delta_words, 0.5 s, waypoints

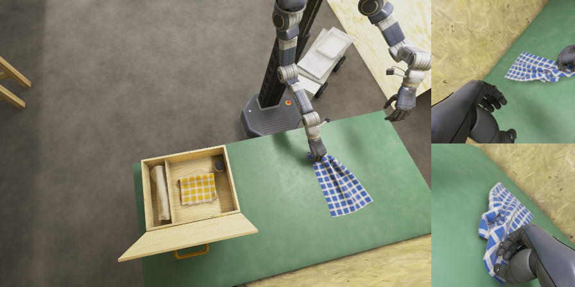R 537 1192 433, 5 99 -10, 47 -11 -87, 12, tips 15 33 125, 21 60 125, 4 60 125, -12 60 122, -27 62 109. L 791 936 549, 0 100 0, 10 0 99, 46, tips 15 -16 124, 21 -77 125, 4 -77 125, -13 -78 122, -28 -80 109. Base. Camera 2060, 0 92 39, 100 0 0

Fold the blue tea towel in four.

R down 4 away 1 tipaway 1 open 5t501495501i500500500m500500500r500500500l500500500 L near 1 tipaway 0 open 1t500500500i500499500m500500500r500499500l500500500 B400498501
